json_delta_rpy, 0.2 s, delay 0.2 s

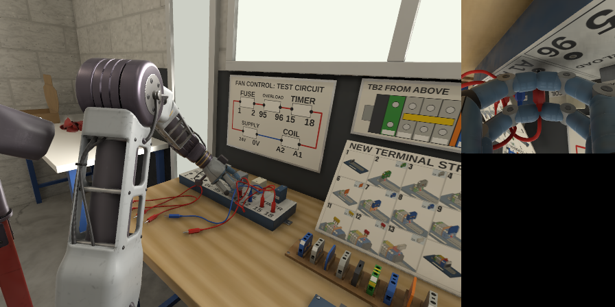R 827 137 866, 50 -58 -64, 76 65 1, 0, tips 18 -6 130, 18 4 130, -18 8 129, -18 -7 127. Base. Camera 247 -312 1246, 72 62 -32, 66 -75 5

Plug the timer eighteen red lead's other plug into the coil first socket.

{"arm": {"position": {"x": -2.7, "y": 3.4, "z": 0.7}, "rotation": {"roll": 2.3, "pitch": 2.2, "yaw": 0.5}, "grip": 0.19, "thumb": {"thumb_x": 0.0, "thumb_y": -0.3, "thumb_z": -0.9}, "middle": {"middle_x": 0.0, "middle_y": 0.5, "middle_z": 0.4}, "ring": {"ring_x": 0.0, "ring_y": 0.1, "ring_z": 0.9}}}
